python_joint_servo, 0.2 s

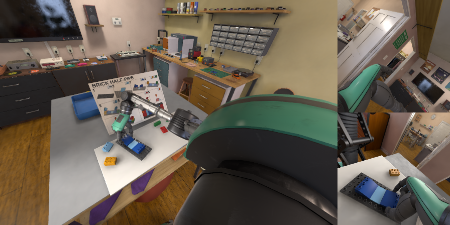R joints 50 31 -31 54 79 -100 -86, 500 -265 38, -17 -3 -99, -11 99 -1, 27, tips 16 18 124, 15 75 125, 7 45 62, -11 43 56, -22 41 51. L joints -24 12 81 143 95 -53 50, 281 449 426, 84 -54 -2, -53 -82 -22, 96, tips 15 12 123, 21 -106 124, 4 -106 125, -13 -107 122, -28 -104 102. Torso joints 324. Base. Head -51 36. Camera 77 -68 553, 48 -63 -62, -78 -63 4
right.servo_j([0.865, 0.544, -0.543, 0.940, 1.384, -1.746, -1.506])
right.gripper.move(0.027)
right.move_thumb(0.016, 0.018, 0.124)
right.move_index(0.015, 0.075, 0.125)
right.move_middle(0.007, 0.045, 0.062)
right.move_ring(-0.011, 0.043, 0.056)
right.move_little(-0.022, 0.041, 0.051)
left.servo_j([-0.410, 0.205, 1.405, 2.500, 1.656, -0.925, 0.877])
left.gripper.move(0.096)
left.move_thumb(0.015, 0.012, 0.123)
left.move_index(0.021, -0.106, 0.124)
left.move_middle(0.004, -0.106, 0.125)
left.move_ring(-0.013, -0.107, 0.122)
left.move_little(-0.028, -0.104, 0.102)
torso.move(0.324)
base.move(0.000, 0.000, 0.000)
head.move(-0.891, 0.635)

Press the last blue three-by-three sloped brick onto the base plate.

right.servo_j([0.863, 0.543, -0.543, 0.942, 1.384, -1.744, -1.504])
right.gripper.move(0.011)
right.move_thumb(0.016, 0.038, 0.120)
right.move_index(0.018, 0.054, 0.120)
right.move_ring(-0.011, 0.043, 0.055)
right.move_little(-0.021, 0.041, 0.051)
